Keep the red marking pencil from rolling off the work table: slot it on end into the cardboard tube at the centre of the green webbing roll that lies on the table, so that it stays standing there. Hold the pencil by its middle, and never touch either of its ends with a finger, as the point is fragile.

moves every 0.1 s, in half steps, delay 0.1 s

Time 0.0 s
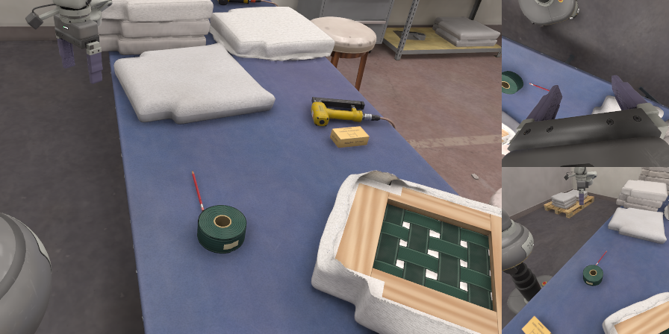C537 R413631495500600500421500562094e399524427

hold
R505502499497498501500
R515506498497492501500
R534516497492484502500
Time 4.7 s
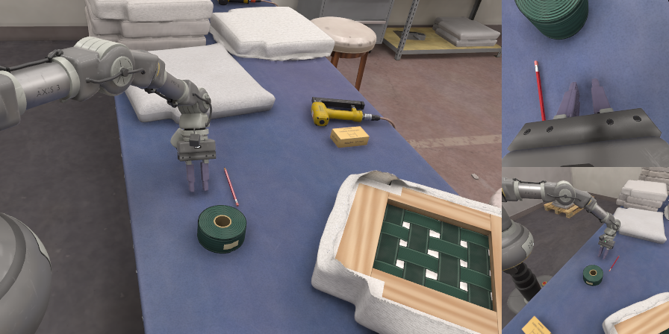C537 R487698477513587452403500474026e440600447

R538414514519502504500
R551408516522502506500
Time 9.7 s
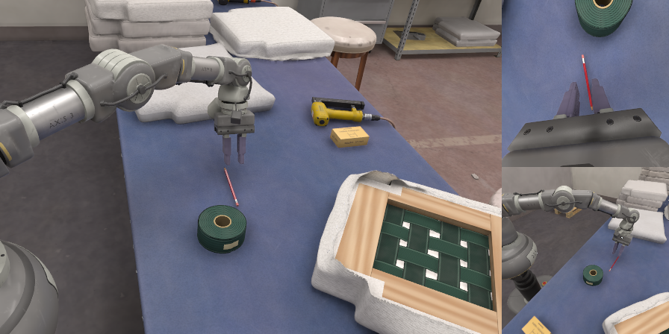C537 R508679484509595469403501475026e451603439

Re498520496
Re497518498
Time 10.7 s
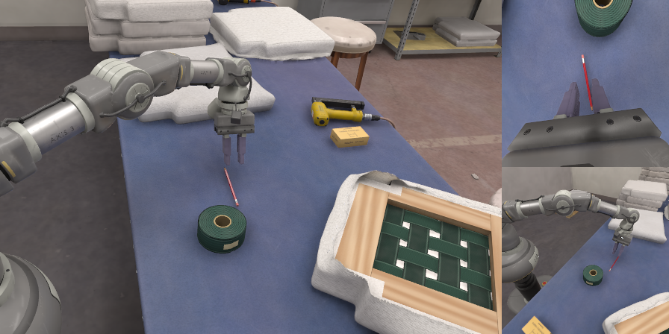C537 R508679484508595469403500475026e450607438

R500552500500502500500
R502572501
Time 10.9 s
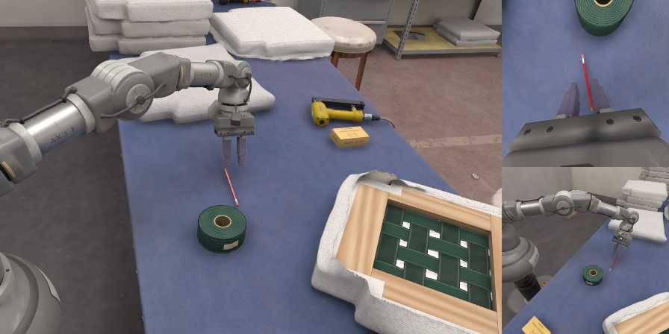C537 R508681484508595469403500475026e450607438

R500584500
R502584501500502500500
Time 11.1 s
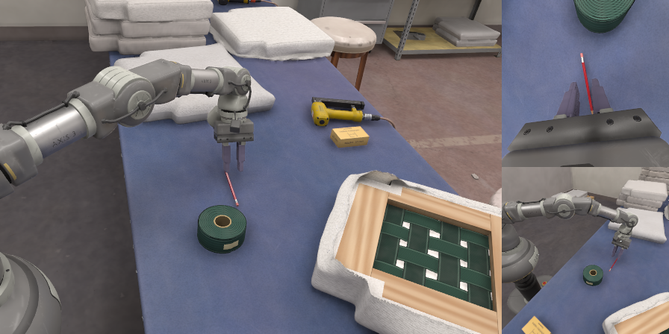C537 R508687484508595469403500476026e451611439

R500574500
R500560500
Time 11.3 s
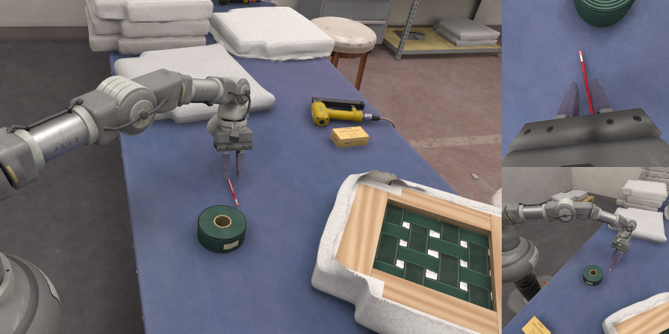C537 R508693484508595468403500476026e451616439

R500540500
R500524500
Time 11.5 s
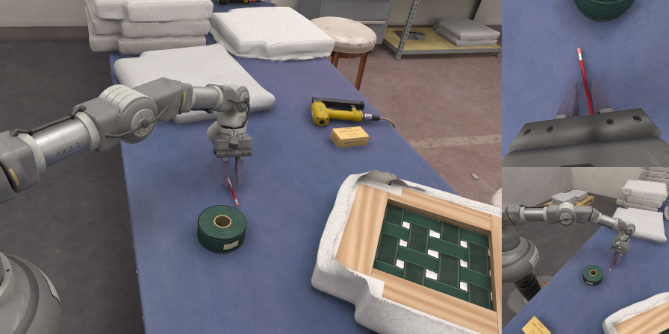C537 R508698484508595468403500476026e452621439

hold
hold
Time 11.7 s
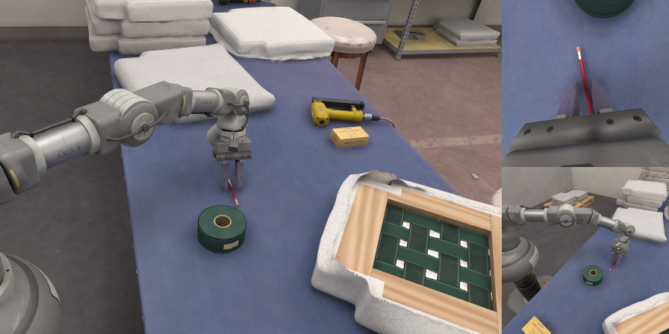C537 R508700484508595469403500476026e452623439

hold
hold
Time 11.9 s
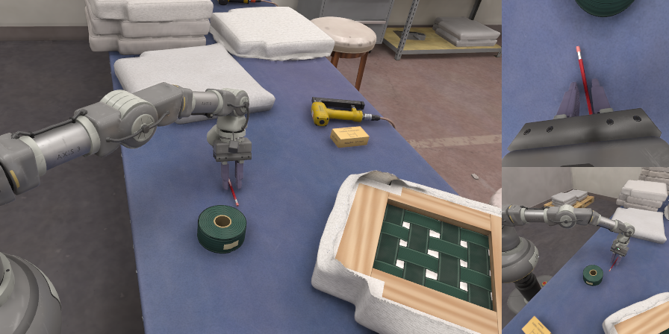C537 R508700484508595469403500476026e452624439

R500498500500500500474
hold
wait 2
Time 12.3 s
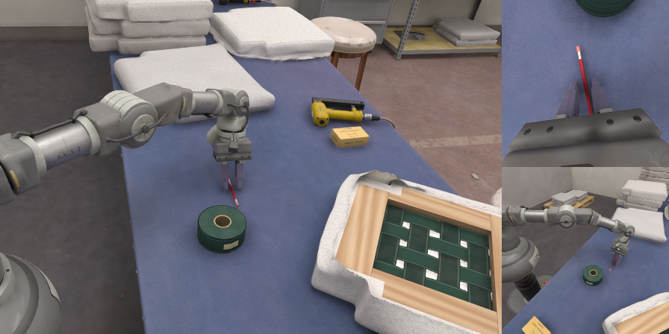C537 R508700484508595469403500476018e452624439

hold
hold
